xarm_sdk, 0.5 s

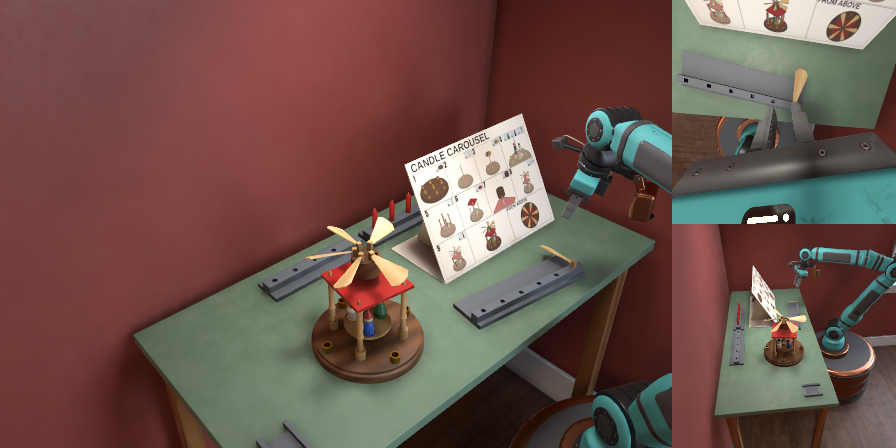R 350 -128 196, 26 -2 -97, 26 -96 9, 22. Camera -178 1022 961, 63 -55 -56, -68 -74 -4
arm.set_servo_cartesian([350.2, -127.8, 195.8, 174.5, -13.9, 16.5])
arm.set_gripper_position(169)

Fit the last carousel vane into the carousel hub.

arm.set_servo_cartesian([335.2, -161.7, 76.8, 179.6, -17.4, -11.2])
